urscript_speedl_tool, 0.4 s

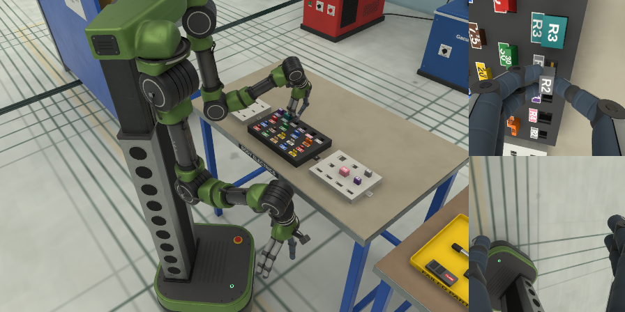R 60 1003 650, -19 89 -42, -64 -43 -63, 126, tips 0 -75 146, 12 74 147, -12 74 147. L 200 999 1375, -13 99 -10, 79 16 59, 8, tips 0 13 143, 12 -13 146, -12 -12 146. Base. Camera 1080, -5 66 75, 100 7 0

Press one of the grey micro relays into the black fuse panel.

speedl(in_tool([0.000, 0.000, 0.000, 0.00, 0.00, 0.00]), a=5) # right
rq_move(0) # right
set_thumb([0.000, 0.000, 0.000]) # right
set_index([0.000, 0.000, 0.000]) # right
set_middle([0.000, 0.000, 0.000]) # right
speedl(in_tool([-0.001, -0.001, 0.002, 0.00, 0.00, 0.00]), a=5) # left
rq_move(255) # left
set_thumb([0.000, 0.000, 0.000]) # left
set_index([0.000, 0.000, 0.000]) # left
set_middle([0.000, 0.000, 0.000]) # left
set_base([0.000, 0.000, 0.000])
